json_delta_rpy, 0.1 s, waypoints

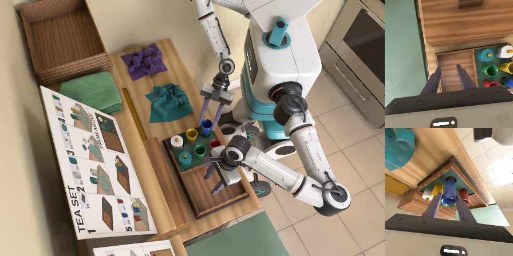R 304 136 113, 30 57 -76, -89 46 0, 47. L 315 412 159, 24 9 -97, 34 -94 0, 50. Base. Camera 435 778 1230, -5 -49 -87, -100 6 3

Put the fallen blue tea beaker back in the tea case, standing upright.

{"right": {"position": {"x": 0.5, "y": 0.9, "z": -2.0}, "rotation": {"roll": 0.2, "pitch": 0.0, "yaw": 0.0}, "grip": 0.27}, "left": {"position": {"x": 0.7, "y": -0.9, "z": 0.8}, "rotation": {"roll": -0.1, "pitch": 0.0, "yaw": -0.5}}}
